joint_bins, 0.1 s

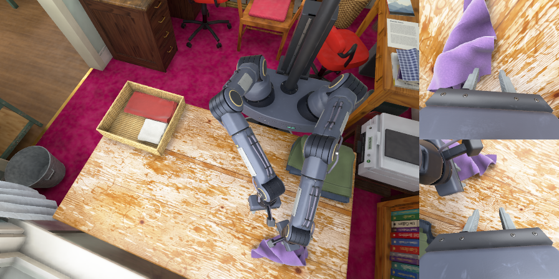R joints -4 66 33 68 -59 60 25, 614 2 934, 20 7 -98, 42 -91 2, 46. L joints -17 88 -46 39 29 60 -58, 672 139 798, 4 2 -100, -82 -57 -4, 46. Torso joints 566. Base. Camera 750 -135 1837, -38 -17 -91, -33 94 -4

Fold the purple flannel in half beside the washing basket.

128 128 128 128 128 128 128 106 127 129 128 129 128 127 128 99 128 128 128 128
